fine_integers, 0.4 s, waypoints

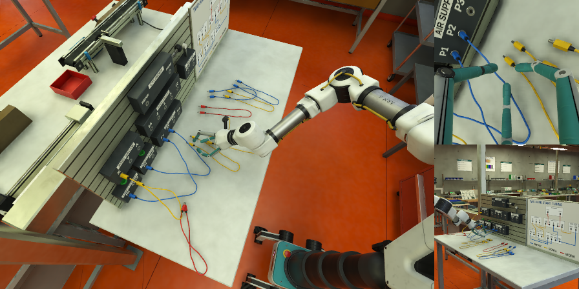R 687 -297 54, 72 -3 -69, -69 3 -72, 35, tips 0 -24 199, 20 12 199, -20 12 199. Base. Camera 471 135 899, 14 -47 -87, -95 -32 2
68723,-29690,5373,-17147,17840,-7622,3482,0,-2412,19935,2038,1188,19935,-2040,1210,19900,0,0,0

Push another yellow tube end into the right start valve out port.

69088,-30381,5301,-17168,17851,-7630,2948,0,-1912,19935,1638,987,19935,-1741,1010,19900,-2,-2,0
